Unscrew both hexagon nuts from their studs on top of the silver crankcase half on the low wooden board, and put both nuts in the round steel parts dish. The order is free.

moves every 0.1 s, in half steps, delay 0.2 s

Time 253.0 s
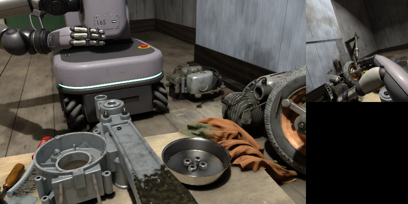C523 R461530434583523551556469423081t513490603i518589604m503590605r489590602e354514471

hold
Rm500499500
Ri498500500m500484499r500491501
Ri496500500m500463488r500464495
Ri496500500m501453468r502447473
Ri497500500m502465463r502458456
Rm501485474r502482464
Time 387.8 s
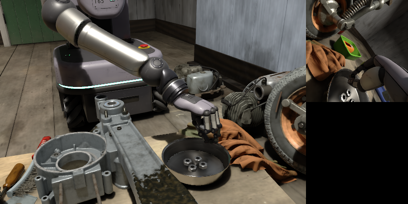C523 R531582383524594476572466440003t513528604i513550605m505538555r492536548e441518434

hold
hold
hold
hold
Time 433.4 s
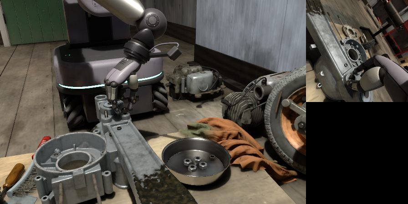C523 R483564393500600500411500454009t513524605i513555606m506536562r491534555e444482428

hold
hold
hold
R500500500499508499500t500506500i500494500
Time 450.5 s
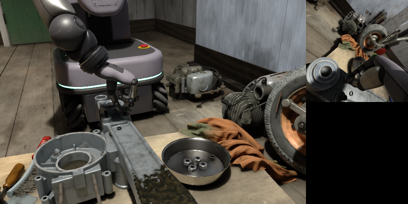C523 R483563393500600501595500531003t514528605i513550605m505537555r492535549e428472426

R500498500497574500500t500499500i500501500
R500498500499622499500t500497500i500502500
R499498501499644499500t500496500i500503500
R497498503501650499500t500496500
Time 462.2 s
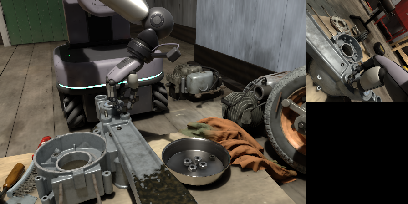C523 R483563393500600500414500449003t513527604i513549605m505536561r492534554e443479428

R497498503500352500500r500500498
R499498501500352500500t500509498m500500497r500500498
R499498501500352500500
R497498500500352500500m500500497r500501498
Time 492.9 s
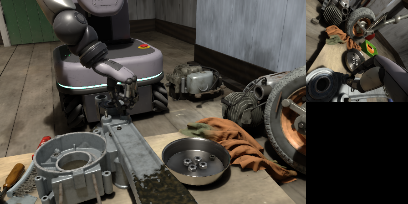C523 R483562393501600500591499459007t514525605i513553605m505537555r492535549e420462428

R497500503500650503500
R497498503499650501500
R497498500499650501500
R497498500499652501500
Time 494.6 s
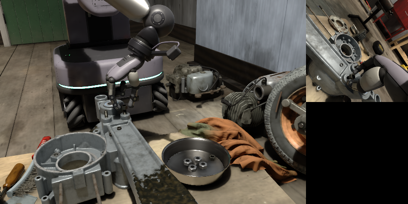C523 R483562393500600500407500464008t513524604i513554605m506535561r492533555e446480430

R499498501500508500500t500503499i500497499
R499498501500476500500t501506498i501494498m500500497r500500498
R499498501499430501500
R499498501499388501500t501507498i501493498r500500497
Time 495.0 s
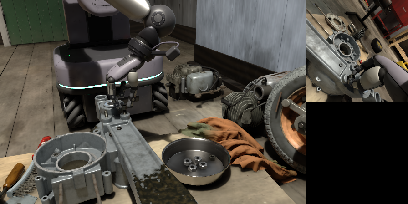C523 R483562393500600500405501469003t513528605i513551605m506536562r492533555e447480430

R499498501500362500500t500508498m500500497e429438485
R499498501500354500500r500500498
R499498501500350500500m500500497r500500498
R499498501500350500500
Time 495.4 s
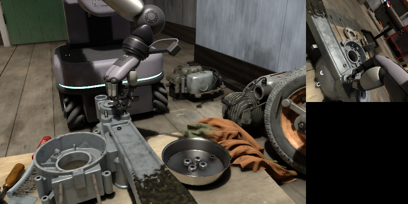C523 R483562393500600500437500422003t513528604i513550605m506537558r492533552e438471428

R497498500500350500500
R497498500500350500500m500501498r500501498
R499498499500350500500e428480501
R499498499500350500500
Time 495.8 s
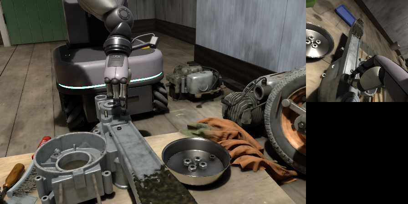C523 R483562393500600500514500401003t513528605i513550605m506537556r492533550e424465427

R500498497500350500500
R500498497499350499500r499501499
R500498497499350499500
R500498497500350500500
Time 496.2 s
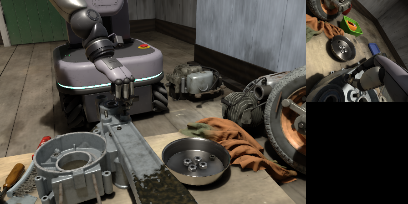C523 R483562393500600500582500443003t513528604i513550605m506538554r492534549e420462428

R500498497499350501500e561558491
R500498497499370501500
R500498500500404500500
R500498500500468500500t499503499i500496499
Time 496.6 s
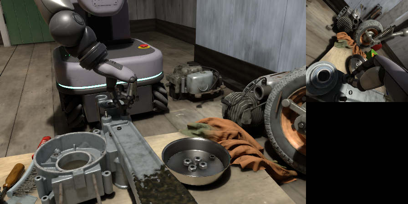C523 R483562393500600500598500522003t514528604i513550605m506538554r491535548e428469426

R500498500500542500500t500499500i500499500
R500498500500602500500t500498500i500501500
R499498501500634500500t500497500i500502500
R499498501500648500500t500497500i500502500
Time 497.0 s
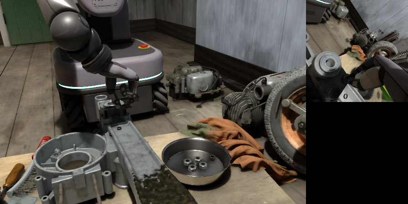C523 R483562393500600500593500536004t513528604i513551606m506538554r491535548e428468426

R497498503500650500500
R497498503501652501500t501499500e458496500
R497498503500652503500
R496498504500652503500t500499500m500500502r500499502
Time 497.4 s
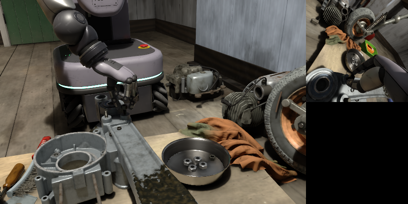C523 R483562393501600500591499459009t513524605i513553606m506538554r491535548e420462428

R496498501500650503500i500501500m500499503r500499503
R496498501499650501500t499500500m500499503r500499505
R499498501499650501500m500500502r500499505
R500498500497652503500m500500502
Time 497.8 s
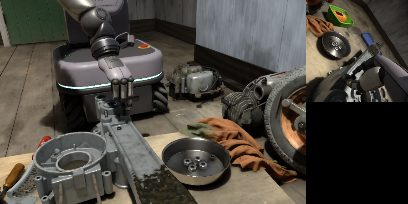C523 R483562393501600501531501405009t514524605i513554606m506537557r491534550e424466427

R500498500497652503500r501500502
R501498501500652503500m500500502
R500498503500650503500r500500501
R500498506501626501500m500500502
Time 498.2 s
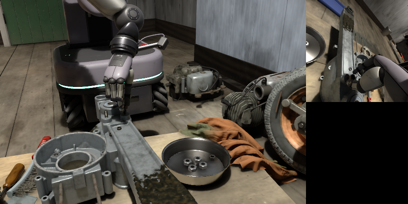C523 R483562393501600500450500414009t513524605i513555606m506537559r492534554e438472428

R500498506501582501500
Rm499500502
hold
hold
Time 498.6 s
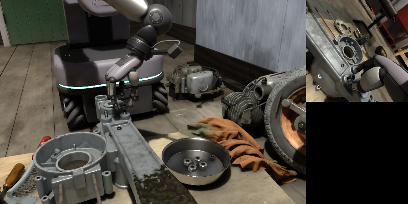C523 R483562393500600501408500461009t513524605i513555606m506537561r491534555e446480429

Rm500500501
Rt500505500i500494500
R500500500497508500500
R500500500499514499500t500505500
Rt500504499i501495498m500500499
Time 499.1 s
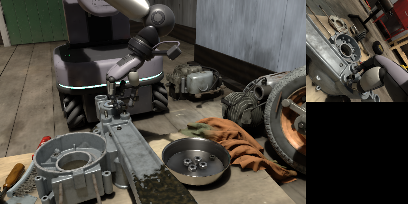C523 R483562393500600501407500464006t513526605i513552606m505536562r491534555e446480429

R499500501500496500500t500507498i501492497m500500497r500500498
R499498501500454500500
R499498501499408501500t501507498i501491498m500500497r500500497
R499498501500372500500m500500497e434442484
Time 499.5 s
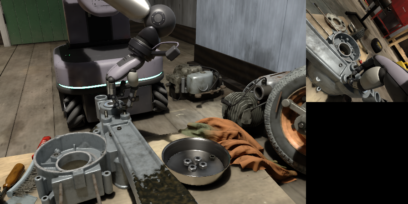C523 R483562393500600500406500467003t513528605i513550605m505537561r491534554e446480429

R499498501500356500500r500500498
R499498501500352500500m500500497r500500498
R499498501500350500500t500508498i501494498r500500498
R499498501500350500500t499507498i501495498r500501498
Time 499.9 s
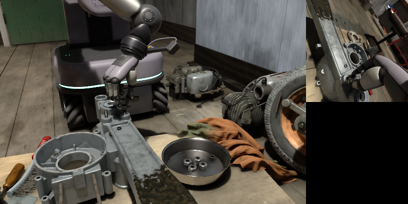C523 R483562393500600500446500416003t514527605i513549606m505537557r491534551e435471427

R499498501500350500500t499506498
R499498501500352500500r500501500
R499498499500352500500t499508498i501493498
R499498499500350500500i501492498r500501500
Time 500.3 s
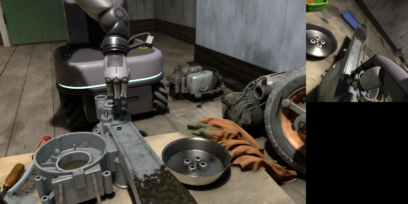C523 R483562393500600500525500403003t514528605i513550606m505537556r491534549e422465427

R500498497499350499500i501491497m500500499r500501499
R500498497499350499500
R501498496500350500500e555524496
R500498497500350500500
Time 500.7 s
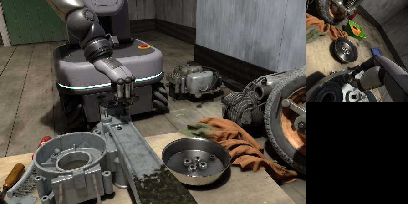C523 R483562393500600500588500452003t513528605i513550606m505537555r491536549e421462428

R501498499500356503500
R500498500500388500500
R500498500500432500500t499506498i501494498
R500498500500506500500t500502499i501497499e501494501
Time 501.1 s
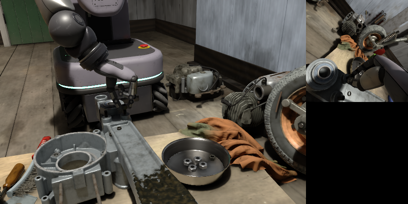C523 R483562393500600500595500531003t514528605i513550606m505537555r491536549e430470426

R500498500500574500500t500498500i500499500e473454507
R500498500500622500500t500497501i500501500
R499498501500644500500t500496500i499503499
R497498503500650500500t500496500i499503500
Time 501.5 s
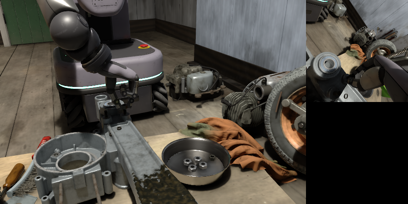C523 R483562393500600500596500529005t513527605i513551606m505537555r491536549e428466427

R497498503501652501500
R497498503501652501500
R497498503500652503500t500501500m500500502r500499503
R496498501500652503500r500499504e518534490
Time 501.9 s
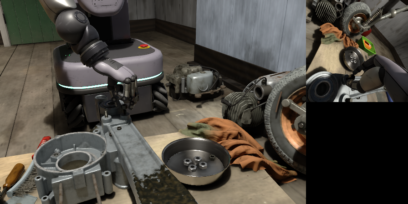C523 R483562393501600500586499449010t513523605i512554606m505537555r491536549e419463428

R497496500499652501500m500500506r500499505
R497498500499652501500r500499504
R499498501497650503500m500500504
R499498501497650503500
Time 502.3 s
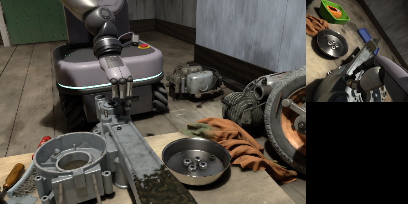C523 R483562393501600501520501402009t513524605i512554606m505536559r491534553e424467426

R500498503499650501500m500500501
R501498501499652501500t499500500m500500501
R500498503501644501500
R500500503501604501500
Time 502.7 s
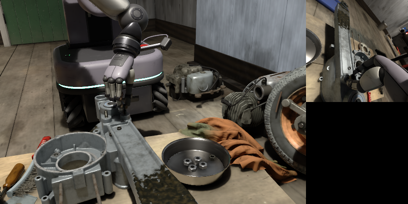C523 R483562393501600500441500419009t513524605i512554606m505536562r491534555e438475427

R499498504501558501500
hold
hold
hold
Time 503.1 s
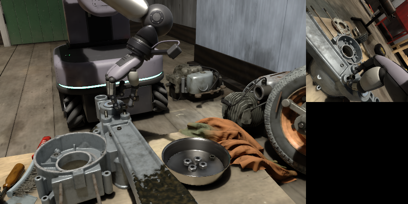C523 R483562393500600500407500462009t512524605i512554606m505536562r491534555e445481429

hold
R500500500500508500500t500502499i500496499
R500500500500516500500t500507499i501491498m500500499r500500499
Rt500504500i501495500m500500501r500500501
R500498503500498500500t500504500i500501500m500500501r500500501
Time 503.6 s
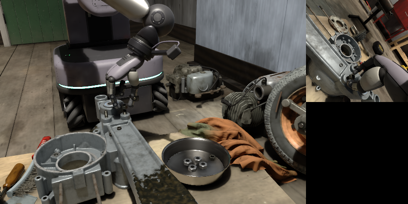C523 R483562393500600500406500465007t512525604i513552606m505536562r491534555e445482429

R500498503500452500500t501502499i501497499m500501500
R499498501500406500500t501505498i501492497m500500497r500500498
R497498500499372499500
R499498501500358500500t500506499i501492498m500500497r500500497
